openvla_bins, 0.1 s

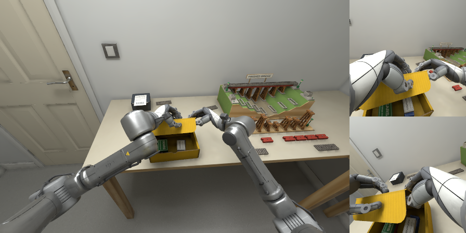R 69 21 689, -88 33 36, 1 -72 70, 5, tips 16 37 134, 24 55 133, 8 62 135, -10 70 130. L 18 22 633, 65 43 62, 11 76 -64, 22, tips 16 -36 131, 24 -72 134, 7 -77 135, -11 -80 131. Base. Camera 1480, 0 -75 -66

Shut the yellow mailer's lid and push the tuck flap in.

128 128 128 128 128 128 13 129 126 128 128 129 128 128 129 128 128 129 128 128 128 129 128 128 128 16 128 131 129 128 127 129 128 128 128 128 128 128 128 128 128
